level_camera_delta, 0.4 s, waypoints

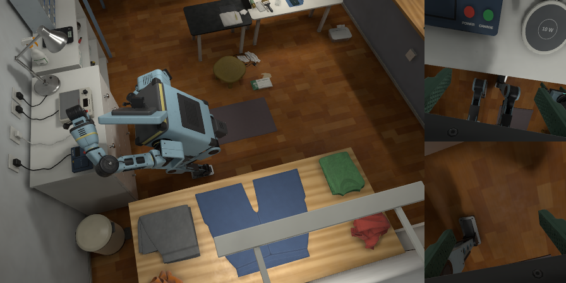R -574 1908 1164, 0 100 0, -18 0 98, 110. L -691 1432 754, 0 100 0, -18 0 98, 110. Base. Camera 2414, 0 90 44, 100 1 0

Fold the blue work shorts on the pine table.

R500500500500500500500 L501499501500500500500 B388466500
